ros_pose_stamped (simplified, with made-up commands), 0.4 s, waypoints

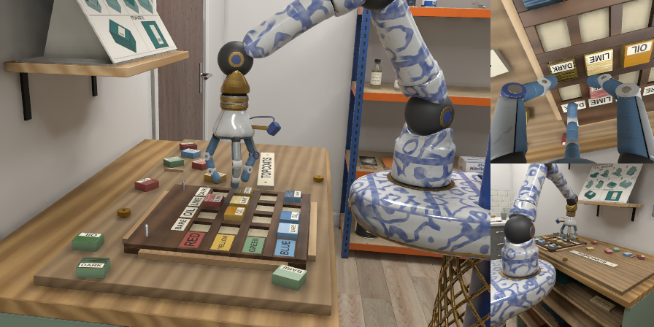R 496 208 76, -1 7 -100, 68 73 5, 52, tips 0 -34 146, 30 17 146, -29 17 147. Base. Camera 334 1241 418, 12 -95 -28, -99 -14 3
pose: {position: {x: 0.4963, y: 0.2081, z: 0.0765}, orientation: {x: -0.363, y: -0.931, z: -0.033, w: 0.016}}
gripper: {position: 0.0520}
thumb: {thumb_x: 0.0000, thumb_y: -0.0340, thumb_z: 0.1462}
index: {index_x: 0.0296, index_y: 0.0169, index_z: 0.1464}
middle: {middle_x: -0.0292, middle_y: 0.0172, middle_z: 0.1466}
base: {forward: 0.0000, left: 0.0000, turn_left: 0.000}

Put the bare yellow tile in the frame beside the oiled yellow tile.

pose: {position: {x: 0.5423, y: 0.1072, z: 0.0763}, orientation: {x: -0.081, y: -0.997, z: -0.011, w: 0.003}}
gripper: {position: 0.0539}
thumb: {thumb_x: 0.0000, thumb_y: -0.0347, thumb_z: 0.1462}
index: {index_x: 0.0305, index_y: 0.0175, index_z: 0.1463}
middle: {middle_x: -0.0302, middle_y: 0.0177, middle_z: 0.1465}
base: {forward: -0.0003, left: -0.0002, turn_left: 0.000}
